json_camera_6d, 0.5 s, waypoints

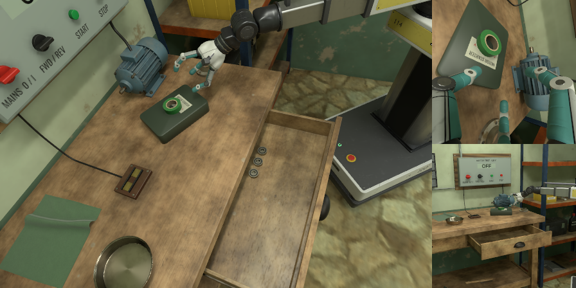R -94 -232 938, -72 49 49, -47 -87 18, 85, tips 0 -52 147, 43 25 146, -44 25 146. Camera 882, -15 -57 -81
{"arm": {"position": [-0.094, -0.232, 0.938], "rotation": [-0.515, 0.099, -0.851, -0.466, -0.866, 0.182], "gripper": 0.085, "thumb": [0.000, -0.052, 0.147], "index": [0.043, 0.025, 0.146], "middle": [-0.044, 0.025, 0.146]}}

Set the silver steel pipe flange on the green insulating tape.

{"arm": {"position": [-0.071, -0.329, 1.003], "rotation": [-0.611, 0.035, -0.791, -0.313, -0.928, 0.201], "gripper": 0.087, "thumb": [0.000, -0.051, 0.146], "index": [0.044, 0.026, 0.146], "middle": [-0.044, 0.025, 0.146]}}
